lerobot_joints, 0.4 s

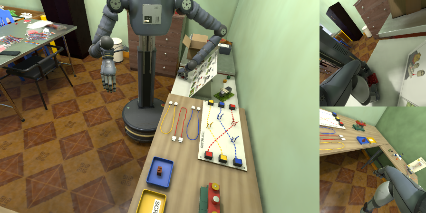R joints 11 30 -7 121 23 -90 21, 497 -269 261, 0 0 -100, 100 0 0, 96, tips 15 -12 123, 21 106 124, 4 106 125, -13 107 122, -28 104 102. L joints 21 65 -96 107 -108 52 68, 69 312 -5, -4 8 -100, 91 42 0, 16, tips 17 -26 106, 17 -68 107, 7 -44 68, -9 -40 61, -21 -40 55. Torso joints 795. Base. Camera 1345 -195 845, -72 18 -67, 18 98 7
{"right_j1.pos": 11.3, "right_j2.pos": 29.6, "right_j3.pos": -7.4, "right_j4.pos": 121.4, "right_j5.pos": 22.7, "right_j6.pos": -89.6, "right_j7.pos": 20.6, "right_grip.pos": 100, "right_thumb_x.pos": 15.0, "right_thumb_y.pos": -12.0, "right_thumb_z.pos": 123.1, "right_index_x.pos": 21.1, "right_index_y.pos": 105.6, "right_index_z.pos": 124.2, "right_middle_x.pos": 4.0, "right_middle_y.pos": 106.3, "right_middle_z.pos": 125.3, "right_ring_x.pos": -12.5, "right_ring_y.pos": 106.7, "right_ring_z.pos": 121.6, "right_little_x.pos": -28.1, "right_little_y.pos": 104.4, "right_little_z.pos": 102.2, "left_j1.pos": 20.6, "left_j2.pos": 65.2, "left_j3.pos": -96.3, "left_j4.pos": 106.6, "left_j5.pos": -107.8, "left_j6.pos": 52.0, "left_j7.pos": 67.6, "left_grip.pos": 16, "left_thumb_x.pos": 17.0, "left_thumb_y.pos": -25.5, "left_thumb_z.pos": 105.5, "left_index_x.pos": 17.4, "left_index_y.pos": -68.2, "left_index_z.pos": 106.8, "left_middle_x.pos": 6.5, "left_middle_y.pos": -44.1, "left_middle_z.pos": 68.2, "left_ring_x.pos": -9.4, "left_ring_y.pos": -40.1, "left_ring_z.pos": 60.6, "left_little_x.pos": -20.7, "left_little_y.pos": -39.6, "left_little_z.pos": 55.2, "t1.pos": 794.8, "forward.pos": 0.0, "left.pos": 0.0, "turn_left.pos": 0.0}

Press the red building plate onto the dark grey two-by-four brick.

{"right_j1.pos": 11.3, "right_j2.pos": 29.6, "right_j3.pos": -7.3, "right_j4.pos": 121.4, "right_j5.pos": 22.7, "right_j6.pos": -89.5, "right_j7.pos": 20.6, "right_grip.pos": 100, "right_thumb_x.pos": 14.9, "right_thumb_y.pos": -12.0, "right_thumb_z.pos": 123.1, "right_index_x.pos": 21.1, "right_index_y.pos": 105.6, "right_index_z.pos": 124.3, "right_middle_x.pos": 3.9, "right_middle_y.pos": 106.3, "right_middle_z.pos": 125.3, "right_ring_x.pos": -12.6, "right_ring_y.pos": 106.7, "right_ring_z.pos": 121.6, "right_little_x.pos": -28.2, "right_little_y.pos": 104.3, "right_little_z.pos": 102.2, "left_j1.pos": 20.9, "left_j2.pos": 68.6, "left_j3.pos": -95.4, "left_j4.pos": 110.5, "left_j5.pos": -106.8, "left_j6.pos": 52.0, "left_j7.pos": 69.2, "left_grip.pos": 1, "left_thumb_x.pos": 17.7, "left_thumb_y.pos": -30.9, "left_thumb_z.pos": 104.2, "left_index_x.pos": 18.2, "left_index_y.pos": -62.6, "left_index_z.pos": 105.4, "left_middle_x.pos": 6.5, "left_middle_y.pos": -44.1, "left_middle_z.pos": 64.2, "left_ring_x.pos": -9.4, "left_ring_y.pos": -40.1, "left_ring_z.pos": 57.6, "left_little_x.pos": -20.9, "left_little_y.pos": -40.6, "left_little_z.pos": 52.4, "t1.pos": 794.7, "forward.pos": 0.0, "left.pos": 0.0, "turn_left.pos": 0.0}
